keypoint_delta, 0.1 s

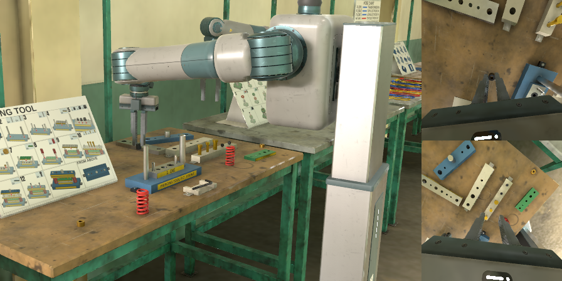R 7 350 2042, 0 100 -1, 98 0 -19, 41. L -241 490 1890, -1 100 0, 98 1 -18, 19. Base. Camera 579, 1 24 97, 100 -3 0

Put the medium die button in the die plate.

R500500499500499501500499501 L539484439484501502520501495 B500500500
